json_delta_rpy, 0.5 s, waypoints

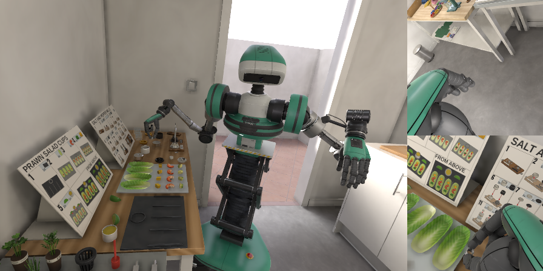R 221 -512 964, 29 24 -93, 67 -74 2, 2, tips 15 33 124, 16 55 126, 6 44 67, -10 41 59, -21 40 54. L 371 386 1064, 0 0 -100, -100 0 0, 96, tips 15 12 123, 21 -106 124, 4 -106 125, -13 -107 122, -28 -104 102. Base. Camera 1182 157 1397, -88 -33 -33, -38 92 10

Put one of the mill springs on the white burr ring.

{"right": {"position": {"x": -191.6, "y": -9.5, "z": 31.0}, "rotation": {"roll": 0.4, "pitch": 0.2, "yaw": -11.2}, "grip": 0.01, "thumb": {"thumb_x": 0.2, "thumb_y": 8.0, "thumb_z": -1.8}, "index": {"index_x": 1.0, "index_y": -6.9, "index_z": -1.8}, "middle": {"middle_x": -0.1, "middle_y": -0.2, "middle_z": 0.2}, "ring": {"ring_x": -0.2, "ring_y": 0.3, "ring_z": -0.4}, "little": {"little_x": 0.6, "little_y": -0.3, "little_z": 0.6}}, "base": {"forward": 0.1, "left": 0.1, "turn_left": 0.0}}
